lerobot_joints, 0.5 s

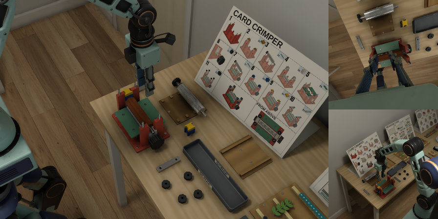R joints 3 24 -2 110 0 45 -3, 485 -38 165, 1 -1 -100, -3 -100 1, 38. Torso joints 376. Base. Camera 63 -766 1104, 35 51 -78, 83 -56 1
{"j1.pos": 3.3, "j2.pos": 24.3, "j3.pos": -1.6, "j4.pos": 110.1, "j5.pos": 0.5, "j6.pos": 44.9, "j7.pos": -3.1, "grip.pos": 27, "t1.pos": 376.3, "forward.pos": 0.0, "left.pos": 0.0, "turn_left.pos": 0.0}

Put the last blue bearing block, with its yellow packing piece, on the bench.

{"j1.pos": -2.8, "j2.pos": 20.0, "j3.pos": -0.3, "j4.pos": 117.1, "j5.pos": -0.1, "j6.pos": 42.6, "j7.pos": 4.5, "grip.pos": 27, "t1.pos": 376.3, "forward.pos": 0.0, "left.pos": -0.1, "turn_left.pos": 0.0}
